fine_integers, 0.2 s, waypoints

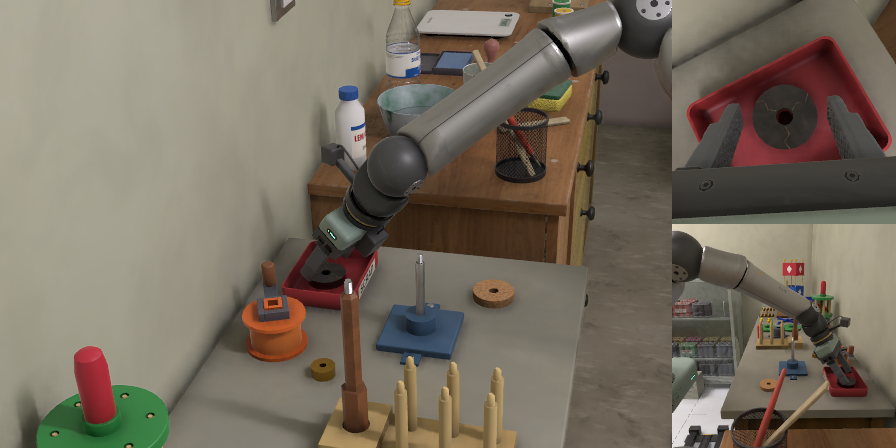R 693 -67 798, 54 -23 -81, -40 -92 0, 67. Camera 293 1104 1518, 27 -84 -47, -96 -28 -5
69260,-6677,79786,28145,-5935,9109,6736

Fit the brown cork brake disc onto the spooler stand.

67216,-6822,83392,28085,-6169,8952,7336
